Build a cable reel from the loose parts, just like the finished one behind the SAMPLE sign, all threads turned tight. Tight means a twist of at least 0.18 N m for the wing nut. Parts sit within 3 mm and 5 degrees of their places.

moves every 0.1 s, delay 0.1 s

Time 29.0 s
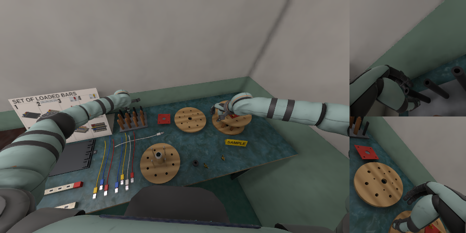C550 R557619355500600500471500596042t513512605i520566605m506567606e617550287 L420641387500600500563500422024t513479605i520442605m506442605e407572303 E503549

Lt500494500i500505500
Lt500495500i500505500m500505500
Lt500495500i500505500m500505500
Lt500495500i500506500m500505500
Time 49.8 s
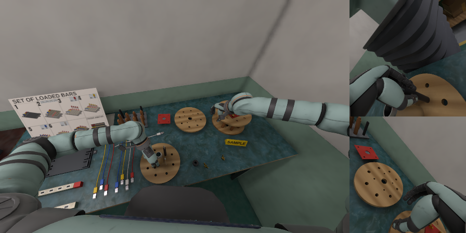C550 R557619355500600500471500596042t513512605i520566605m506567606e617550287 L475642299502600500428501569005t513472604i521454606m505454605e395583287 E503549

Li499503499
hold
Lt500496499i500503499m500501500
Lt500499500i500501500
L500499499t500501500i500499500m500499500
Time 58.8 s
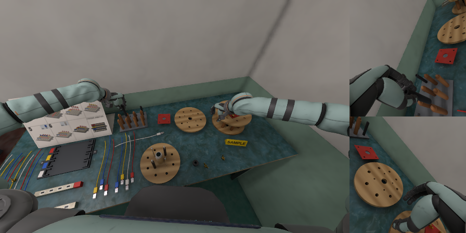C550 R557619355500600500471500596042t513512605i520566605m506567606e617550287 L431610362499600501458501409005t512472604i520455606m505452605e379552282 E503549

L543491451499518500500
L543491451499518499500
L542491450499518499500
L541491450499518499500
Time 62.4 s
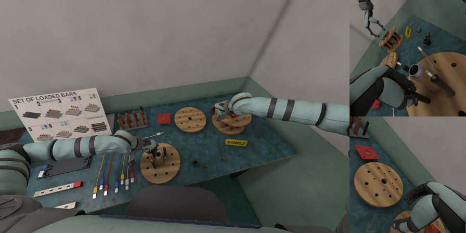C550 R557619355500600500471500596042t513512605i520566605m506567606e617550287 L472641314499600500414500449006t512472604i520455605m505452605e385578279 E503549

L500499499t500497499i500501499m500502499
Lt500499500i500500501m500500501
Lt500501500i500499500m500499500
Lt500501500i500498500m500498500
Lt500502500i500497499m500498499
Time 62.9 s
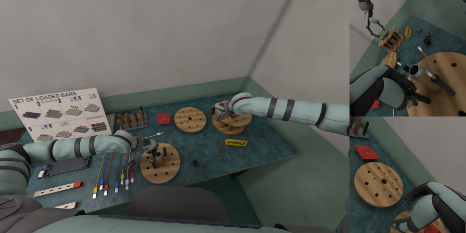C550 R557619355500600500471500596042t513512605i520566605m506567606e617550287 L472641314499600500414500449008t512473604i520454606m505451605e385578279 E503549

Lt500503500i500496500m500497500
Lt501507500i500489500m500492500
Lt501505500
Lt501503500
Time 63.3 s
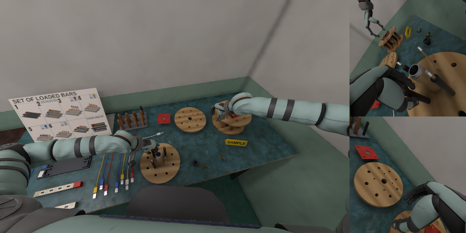C550 R557619355500600500471500596042t513512605i520566605m506567606e617550287 L472641314499600500414500449018t512478604i520447605m505446605e385579279 E503549

hold
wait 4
L500498499
L500497499
L500492499
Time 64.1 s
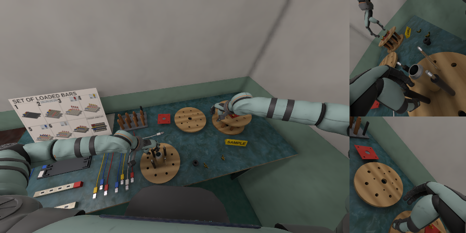C550 R557619355500600500471500596042t513512605i520566605m506567606e617550287 L472641314499600500414500449025t512479604i520442605m505442605e385578279 E503549

L500485499
L500473499
L500456500
L497450507500497500500
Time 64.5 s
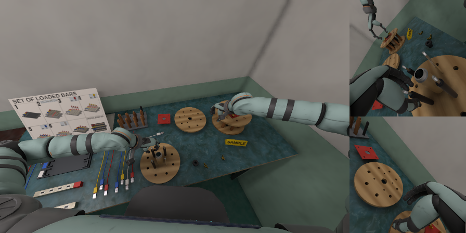C550 R557619355500600500471500596042t513512605i520566605m506567606e617550287 L472634314499600501414500449025t512479604i520442605m505442605e384575281 E503549

L492455519500493500500e495465510
L487469534499488500500
L482485548499484500500
L478496556500481500500
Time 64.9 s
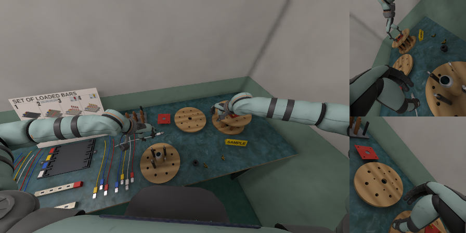C550 R557619355500600500471500596042t513512605i520566605m506567606e617550287 L469616323499600500420499440025t512479604i520442605m505442605e382561285 E503549

L477502559501480500500
L477504559501480500500
L477503559501479500500
L477503559501479500500
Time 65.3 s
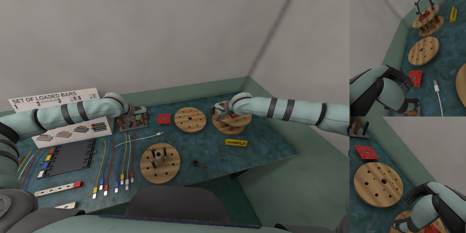C550 R557619355500600500471500596042t513512605i520566605m506567606e617550287 L459616348500600499441499419025t512479604i520442605m505442605e385560289 E503549

L477504559502480500500
L477505558502480500500
L477505558501479501500
L480509551501482501500
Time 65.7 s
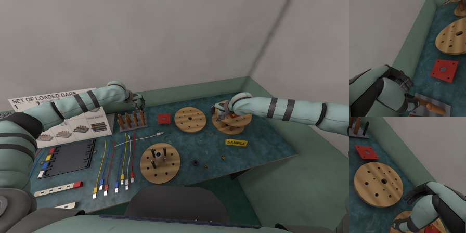C550 R557619355500600500471500596042t513512605i520566605m506567606e617550287 L449618375501600499468500405025t512479604i520442605m505442605e394563297 E503549

L485515538501487501500
L491518522501492501500
L496519508
L499515500
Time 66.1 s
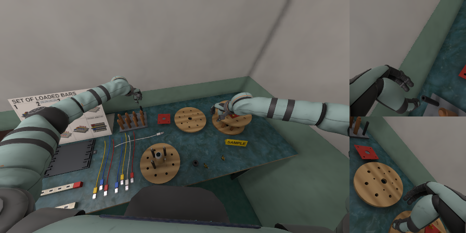C550 R557619355500600500471500596042t513512605i520566605m506567606e617550286 L442624392501600499488499401025t512479604i520442605m505442605e405567304 E503549

hold
hold
hold
L500507498501499500500
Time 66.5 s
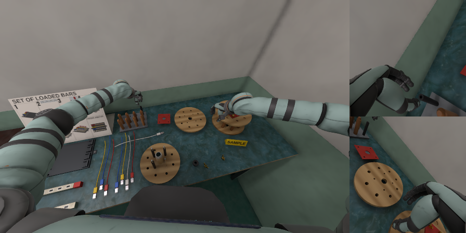C550 R557619355500600500471500596042t513512605i520566605m506567606e617550287 L442628393500600500489500401025t512479604i520442605m505442605e407569304 E503549

L500514498
L500519499
L500521499
L500519498
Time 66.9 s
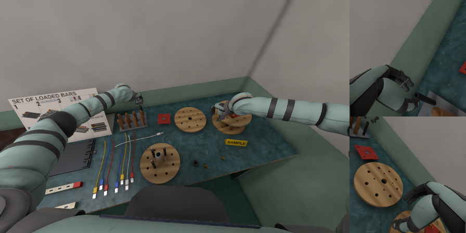C550 R557619355500600500471500596042t513512605i520566605m506567606e617550287 L442634393500600500490500401025t512479604i520442605m505442605e409572304 E503549

L500514498
L500507498
L499501499
hold
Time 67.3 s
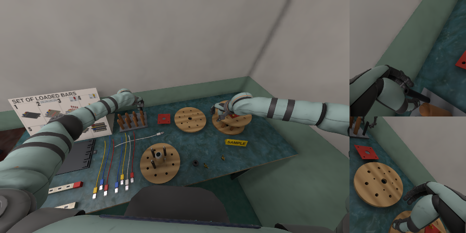C550 R557619355500600500471500596042t513512605i520566605m506567606e617550286 L442641392500600500489500401025t512479604i520442605m505442605e411575304 E503549

hold
Lt500497500i500503500m500502500
Lt500494500i500505500m500505500
hold
Lt500495500i500505500m500505500
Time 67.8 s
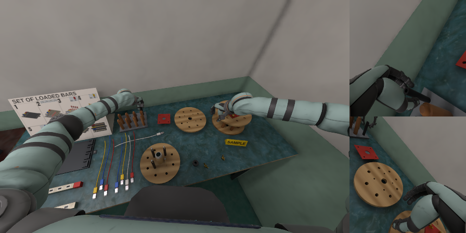C550 R557619355500600500471500596042t513512605i520566605m506567606e617550286 L442641393500600500489500401018t513476604i520445605m505445605e411575304 E503549

Lt500496500i500505500m500505500
Lt500496500i500505500m500505500
Lt500496500i500506500m500505500
Li499506500m500505500
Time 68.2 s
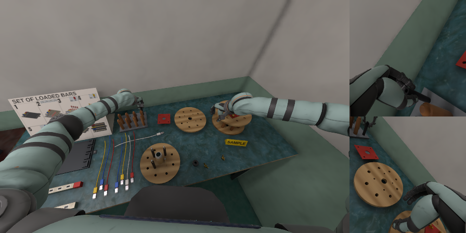C550 R557619355500600500471500596042t513512605i520566605m506567606e617550286 L442641393500600500489500401009t513472604i521450606m505450605e411575304 E503549

Lt500499500i499503500m500501500
Lt500495499i499502499m500502499
L500499498t501490497i499503498m500503498
Lt501488496i499504498
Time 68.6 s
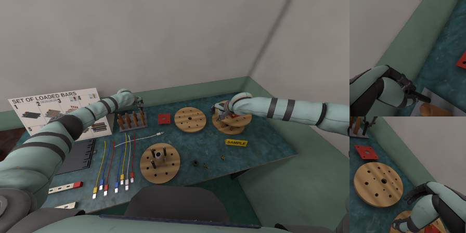C550 R557619355500600500471500596042t513512605i520566605m506567606e617550287 L442641393500600500490500401007t513472605i520453606m505452606e411575304 E503549

L500497498t501488496i499506498m500505498
L500491499m500506498
L500481499t501490497
L500466498e490482502
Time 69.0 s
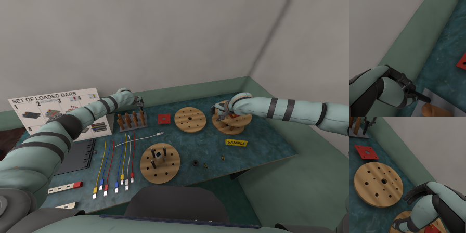C550 R557619355500600500471500596042t513512605i520566605m506567606e617550286 L442639392500600500490500401005t513470604i521452606m505452606e411575304 E503549

L502452496500501500500e486475502
L507448488500505500500e482475499
L514451478500509500500
L522464465499515500500
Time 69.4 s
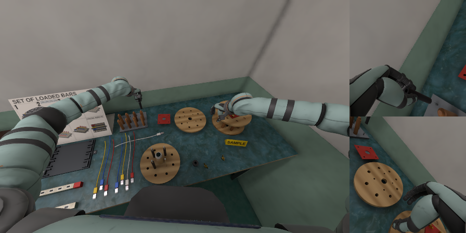C550 R557619355500600500471500596042t513512605i520566605m506567606e617550286 L444620389500600501485501401005t513470605i521453606m506452606e404566303 E503549

L529477454499520500500
L532486448499522499500
L533490446499522499500
L532491446499522500500
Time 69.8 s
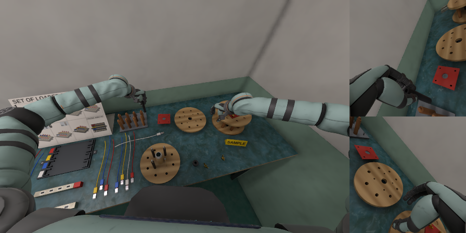C550 R557619355500600500471500596042t513512605i520566605m506567606e617550287 L457610370500600501457501410005t513470605i521453606m506452606e394560298 E503549

L531491445499522500500
L529491444499521500500
L528492443499520499500
L527492443499520499500
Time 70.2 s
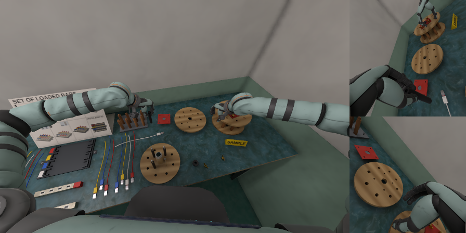C550 R557619355500600500471500596042t513512605i520566605m506567606e617550287 L470607346499600501431501427005t513470605i521453606m506452606e389559294 E503549

L526491442499520500500
L525492442499520500500
L525493442498519500500
L524494443498518500500
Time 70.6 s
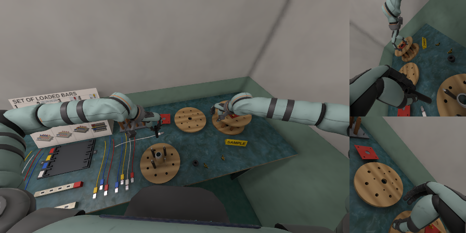C550 R557619355500600500471500596042t513512605i520566605m506567606e617550287 L481604322500600501413500450005t513470605i521453606m506452606e388558293 E503549

L522497447499517500500
L517507461499513499500
L511516476499508499500
L505519487
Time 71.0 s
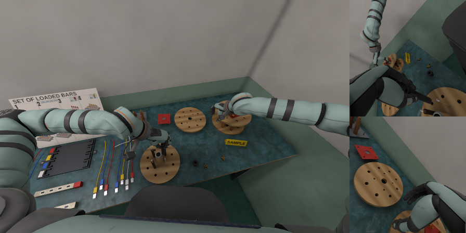C550 R557619355500600500471500596042t513512605i520566605m506567606e616550287 L489605303500600500405500470005t513470605i521453606m506452606e392561297 E503549

L501517495500501500500
L499509499
L499502499
L500499499
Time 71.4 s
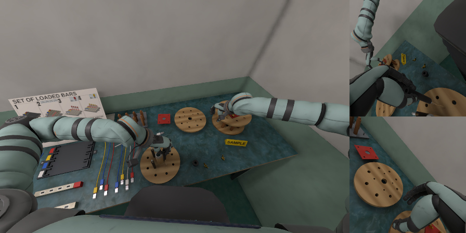C550 R557619355500600500471500596042t513512605i520566605m506567606e617550287 L490612301500600500404500472005t513470605i521453606m506452606e394567296 E503549

hold
hold
L500500500501500499500
L499501501502500498500m499506497
L499500501
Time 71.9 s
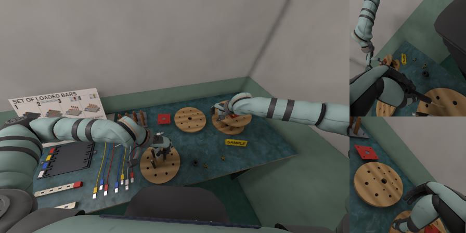C550 R557619355500600500471500596042t513512605i520566605m506567606e616550287 L490612301501600501404501472005t513470605i521453606m506452606e393568295 E503549

hold
L500499499
hold
hold
L499500497501500498500
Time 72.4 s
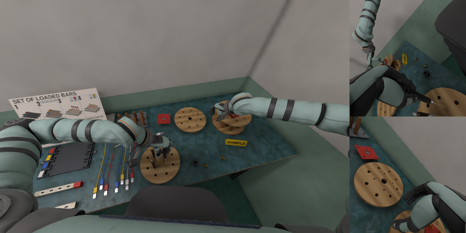C550 R557619355500600500471500596042t513512605i520566605m506567606e617550287 L490612302502600502404502472005t513470605i521453606m505453605e393568294 E503549

L498502496501500497500
L498503497
L499505498
L500506499
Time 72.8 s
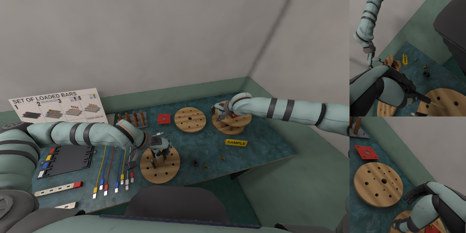C550 R557619355500600500471500596042t513512605i520566605m506567606e617550287 L489613301504600503404505472005t513470605i521453606m505453605e391570292 E503549

L500505499
L500503499
hold
hold
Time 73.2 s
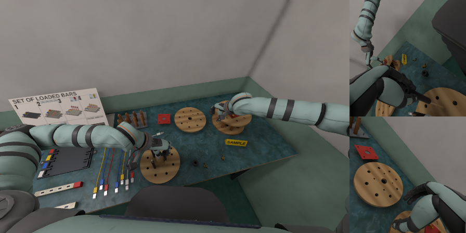C550 R557619355500600500471500596042t513512605i520566605m506567606e616550287 L489616301504600502404505472005t513470605i521453606m505453605e391572291 E503549

hold
L500507499
L500518499
L499529499
L499537499
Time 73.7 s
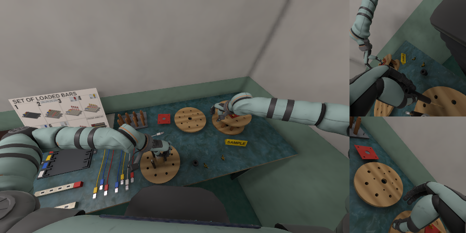C550 R557619355500600500471500596042t513512605i520566605m506567606e617550287 L489620301504600503404505472005t513470605i521453606m505453605e392575290 E503549

L500539499
L500536498
L500525498
L500514498
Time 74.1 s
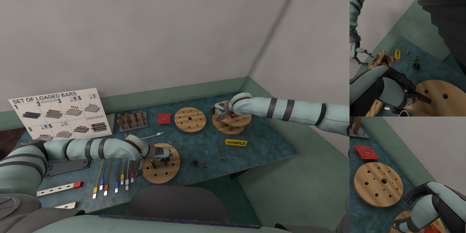C550 R557619355500600500471500596042t513512605i520566605m506567606e617550287 L489637301504600502404505472005t513470605i521453606m505452605e393584285 E503549

L499506498
hold
hold
L500499499
hold
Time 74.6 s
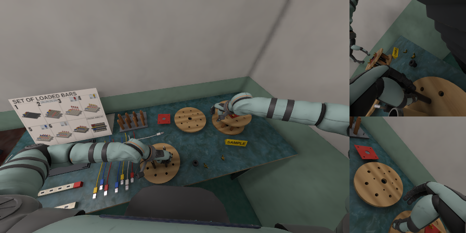C550 R557619355500600500471500596042t513512605i520566605m506567606e616550287 L489641301504600503404505472005t513470605i521453606m505452605e393586283 E503549

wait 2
Lt501492498i499504499m500505498
Lt500496499i499502499m500502499
Lt500501500i500499500m500499500
hold
Lt500502500i500498500m500498500
Lt500502500i500498500m500498500
Lt500504500i500495500m500495500
Lt500507500i500491500m500491500
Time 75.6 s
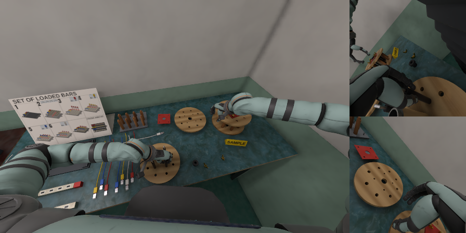C550 R557619355500600500471500596042t513512605i520566605m506567606e617550287 L489641301504600503404505472010t512473605i521451606m505450606e393587283 E503549

Lm500493500
L500499499
Li499498500
Lm501500500
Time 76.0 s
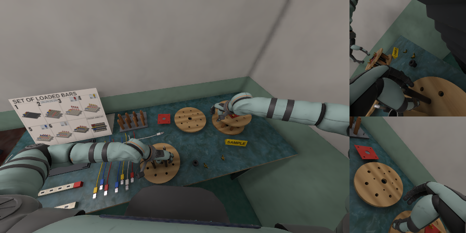C550 R557619355500600500471500596042t513512605i520566605m506567606e617550287 L489641301504600503404505472024t512479605i521442606m505442606e393587283 E503549

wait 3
L499498499
L499496499
L500490499
L500482499
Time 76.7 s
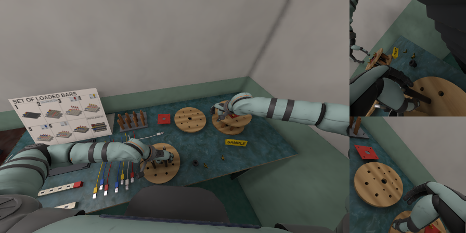C550 R557619355500600500471500596042t513512605i520566605m506567606e617550287 L489641301504600503404505472025t512479605i520442606m506442606e393586283 E503549

L500467499
L499453501
L495450511500498500500
L489456523500496500500
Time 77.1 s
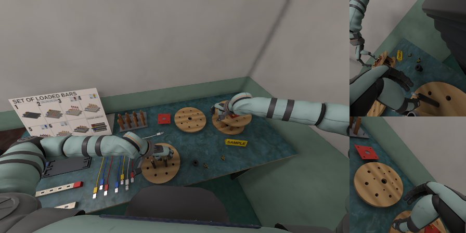C550 R557619355500600500471500596042t513512605i520566605m506567606e617550287 L489627301504600503404505472025t512479605i520442606m506442606e392579288 E503549

L482470537499493500500
L476486549499491501500
L472495556500489501500
L470498557500488501500
